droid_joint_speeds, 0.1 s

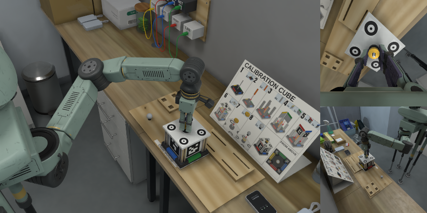R joints -46 106 76 93 74 103 -1, 736 -27 171, 0 1 -100, -77 -64 -1, 27. Torso joints 551. Base. Camera 250 -649 985, 37 63 -68, 86 -50 1

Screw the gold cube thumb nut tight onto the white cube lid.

[0.02, -0.06, -0.06, 0.01, 0.05, 0.05, 0.76, 0.86, 0.000, 0.000, 0.000, 0.00]
